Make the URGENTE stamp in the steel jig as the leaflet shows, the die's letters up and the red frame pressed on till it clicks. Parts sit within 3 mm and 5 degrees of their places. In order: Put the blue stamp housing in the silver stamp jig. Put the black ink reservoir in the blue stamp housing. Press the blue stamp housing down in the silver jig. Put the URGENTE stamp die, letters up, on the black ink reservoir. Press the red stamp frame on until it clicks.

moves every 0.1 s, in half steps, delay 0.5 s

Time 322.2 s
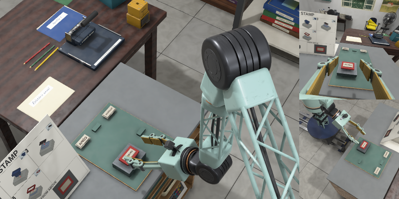C553 R496847451431555548557500582092e552683413

hold
hold
hold
hold
hold
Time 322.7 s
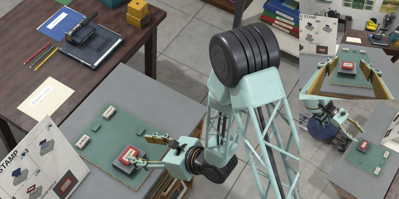C553 R497845450431555547557501582092e554680413

hold
hold
hold
hold
hold
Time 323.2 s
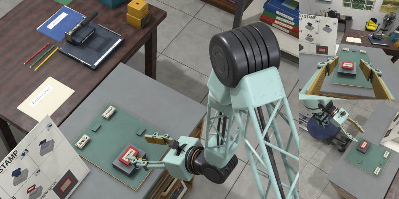C553 R497845450431555547557501582092e554681413

hold
hold
hold
hold
hold
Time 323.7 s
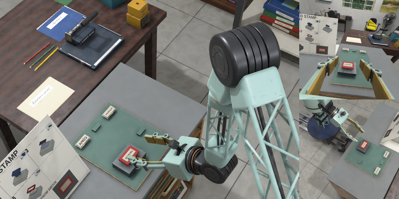C553 R497845450431555547557501582092e554681413

done
